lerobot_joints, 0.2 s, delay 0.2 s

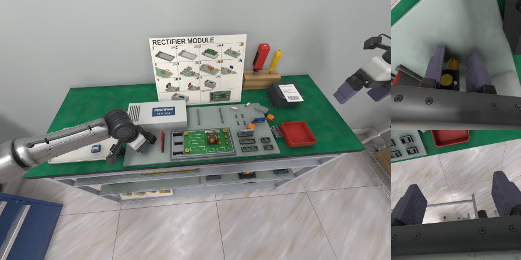R joints 102 68 -82 87 94 -109 20, 506 -494 282, 0 0 -100, 0 -100 0, 94. L joints 85 42 -100 101 82 -73 17, 535 194 31, 7 -5 -100, 69 73 1, 32. Torso joints 280. Camera 230 -6 586, 55 -5 -84, -9 -100 0
{"right_j1.pos": 101.9, "right_j2.pos": 67.7, "right_j3.pos": -82.3, "right_j4.pos": 86.5, "right_j5.pos": 93.5, "right_j6.pos": -109.0, "right_j7.pos": 19.7, "right_grip.pos": 100, "left_j1.pos": 85.1, "left_j2.pos": 42.1, "left_j3.pos": -100.2, "left_j4.pos": 100.9, "left_j5.pos": 82.0, "left_j6.pos": -73.0, "left_j7.pos": 17.0, "left_grip.pos": 34, "t1.pos": 279.7}

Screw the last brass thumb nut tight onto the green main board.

{"right_j1.pos": 101.9, "right_j2.pos": 67.7, "right_j3.pos": -82.3, "right_j4.pos": 86.5, "right_j5.pos": 93.5, "right_j6.pos": -109.0, "right_j7.pos": 19.7, "right_grip.pos": 100, "left_j1.pos": 85.1, "left_j2.pos": 42.0, "left_j3.pos": -100.1, "left_j4.pos": 101.0, "left_j5.pos": 82.0, "left_j6.pos": -73.0, "left_j7.pos": 17.0, "left_grip.pos": 1, "t1.pos": 279.7}
